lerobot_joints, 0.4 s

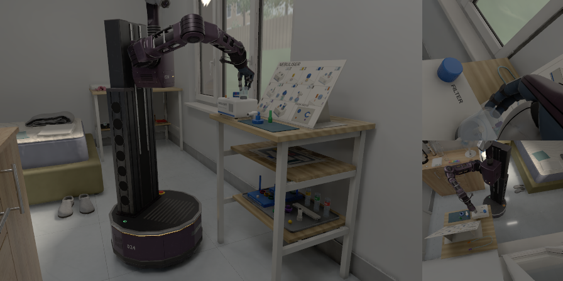R joints 108 19 -111 97 104 -37 2, 479 91 923, 0 0 -100, 32 95 0, 42, tips 11 9 105, 20 64 105, 5 63 105, -8 36 46, -18 35 42. Torso joints 571. Base. Camera 828 -1306 1024, -34 91 -25, 94 35 -1
{"j1.pos": 108.4, "j2.pos": 19.0, "j3.pos": -110.9, "j4.pos": 97.5, "j5.pos": 104.4, "j6.pos": -36.9, "j7.pos": 2.2, "grip.pos": 52, "thumb_x.pos": 10.9, "thumb_y.pos": 9.2, "thumb_z.pos": 104.6, "index_x.pos": 20.3, "index_y.pos": 63.8, "index_z.pos": 105.4, "middle_x.pos": 5.4, "middle_y.pos": 63.4, "middle_z.pos": 105.1, "ring_x.pos": -8.1, "ring_y.pos": 35.7, "ring_z.pos": 46.5, "little_x.pos": -18.1, "little_y.pos": 35.1, "little_z.pos": 42.4, "t1.pos": 570.8, "forward.pos": 0.0, "left.pos": 0.0, "turn_left.pos": 0.0}

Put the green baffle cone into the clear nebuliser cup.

{"j1.pos": 110.9, "j2.pos": 20.7, "j3.pos": -107.9, "j4.pos": 93.9, "j5.pos": 111.5, "j6.pos": -42.3, "j7.pos": -4.1, "grip.pos": 69, "thumb_x.pos": 12.3, "thumb_y.pos": 4.4, "thumb_z.pos": 104.3, "index_x.pos": 20.2, "index_y.pos": 72.8, "index_z.pos": 105.4, "middle_x.pos": 5.4, "middle_y.pos": 73.8, "middle_z.pos": 105.1, "ring_x.pos": -8.0, "ring_y.pos": 34.1, "ring_z.pos": 52.0, "little_x.pos": -18.1, "little_y.pos": 33.2, "little_z.pos": 47.4, "t1.pos": 569.8, "forward.pos": 0.0, "left.pos": -0.1, "turn_left.pos": 0.0}
